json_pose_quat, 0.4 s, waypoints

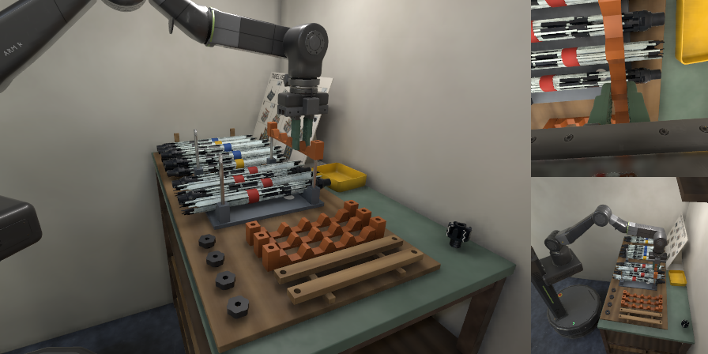R 535 -558 149, 0 0 -100, 71 -70 0, 17. Base. Camera -151 -734 343, 87 34 -37, 37 -93 1
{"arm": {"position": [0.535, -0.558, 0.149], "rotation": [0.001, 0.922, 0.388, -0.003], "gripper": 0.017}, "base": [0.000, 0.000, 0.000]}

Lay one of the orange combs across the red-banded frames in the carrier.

{"arm": {"position": [0.535, -0.557, 0.089], "rotation": [0.002, 0.922, 0.387, -0.002], "gripper": 0.000}}
